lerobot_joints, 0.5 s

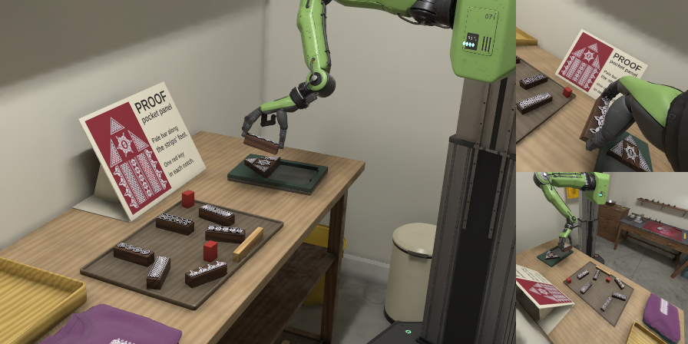R joints -60 98 122 -70 154, 347 -487 180, 26 -10 -96, 44 -87 21, 93, tips 15 -6 124, 24 102 125, 6 102 125, -10 44 55. Torso joints 813. Base. Camera 1747 741 854, -69 -61 -39, -67 74 3
{"j1.pos": -60.3, "j2.pos": 98.4, "j3.pos": 121.8, "j4.pos": -69.7, "j5.pos": 153.8, "grip.pos": 97, "thumb_x.pos": 14.8, "thumb_y.pos": -5.9, "thumb_z.pos": 124.0, "index_x.pos": 23.6, "index_y.pos": 102.3, "index_z.pos": 124.9, "middle_x.pos": 6.4, "middle_y.pos": 102.0, "middle_z.pos": 125.5, "ring_x.pos": -9.9, "ring_y.pos": 43.5, "ring_z.pos": 55.4, "t1.pos": 812.8, "forward.pos": 0.0, "left.pos": 0.0, "turn_left.pos": 0.0}

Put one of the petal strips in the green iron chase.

{"j1.pos": -52.7, "j2.pos": 75.4, "j3.pos": 121.8, "j4.pos": -72.1, "j5.pos": 129.0, "grip.pos": 81, "thumb_x.pos": 15.5, "thumb_y.pos": 19.2, "thumb_z.pos": 126.0, "index_x.pos": 22.7, "index_y.pos": 88.5, "index_z.pos": 127.6, "middle_x.pos": 6.3, "middle_y.pos": 90.3, "middle_z.pos": 126.1, "ring_x.pos": -9.9, "ring_y.pos": 43.6, "ring_z.pos": 55.5, "t1.pos": 813.4, "forward.pos": 0.1, "left.pos": 0.0, "turn_left.pos": 0.0}
